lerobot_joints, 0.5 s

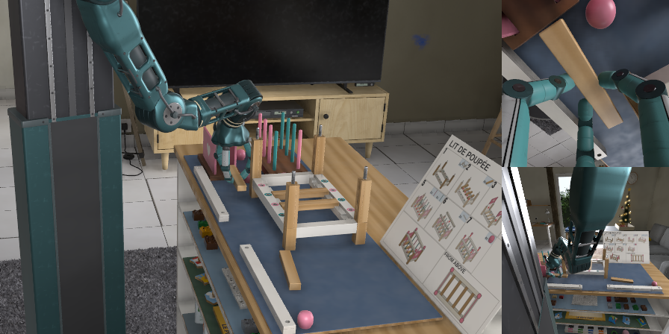R joints -101 23 72 37 -89 90, -64 428 55, 4 10 -99, 98 18 5, 29, tips 0 -22 151, 22 12 153, -19 11 151. Torso joints 745. Base. Camera 1488 -546 795, -78 51 -36, 54 84 4
{"j1.pos": -101.1, "j2.pos": 22.5, "j3.pos": 72.0, "j4.pos": 36.9, "j5.pos": -89.4, "j6.pos": 90.0, "grip.pos": 20, "thumb_x.pos": 0.0, "thumb_y.pos": -21.9, "thumb_z.pos": 151.0, "index_x.pos": 21.6, "index_y.pos": 12.5, "index_z.pos": 152.5, "middle_x.pos": -19.1, "middle_y.pos": 11.0, "middle_z.pos": 150.8, "t1.pos": 744.9, "forward.pos": 0.0, "left.pos": 0.0, "turn_left.pos": 0.0}

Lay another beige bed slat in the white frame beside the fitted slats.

{"j1.pos": -100.7, "j2.pos": 19.7, "j3.pos": 85.0, "j4.pos": 37.8, "j5.pos": -95.5, "j6.pos": 94.3, "grip.pos": 10, "thumb_x.pos": 0.0, "thumb_y.pos": -16.5, "thumb_z.pos": 148.8, "index_x.pos": 9.0, "index_y.pos": 4.7, "index_z.pos": 146.7, "middle_x.pos": -11.6, "middle_y.pos": 7.1, "middle_z.pos": 147.3, "t1.pos": 744.9, "forward.pos": -0.1, "left.pos": 0.0, "turn_left.pos": 0.0}
